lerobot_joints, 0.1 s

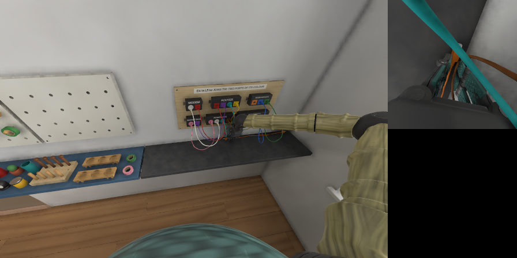R joints 101 58 57 102 -106 -50 -40, 800 -376 744, 36 2 -93, 93 3 36, 15. Torso joints 572. Base. Camera 134 -12 1430, 76 -10 -65, -13 -99 0
{"j1.pos": 101.3, "j2.pos": 58.0, "j3.pos": 56.5, "j4.pos": 102.2, "j5.pos": -106.2, "j6.pos": -50.0, "j7.pos": -40.3, "grip.pos": 14, "t1.pos": 572.0, "forward.pos": 0.0, "left.pos": 0.0, "turn_left.pos": 0.0}

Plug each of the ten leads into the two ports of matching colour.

{"j1.pos": 101.1, "j2.pos": 57.6, "j3.pos": 56.5, "j4.pos": 101.8, "j5.pos": -105.5, "j6.pos": -50.4, "j7.pos": -40.6, "grip.pos": 0, "t1.pos": 571.8, "forward.pos": -0.1, "left.pos": 0.0, "turn_left.pos": 0.0}
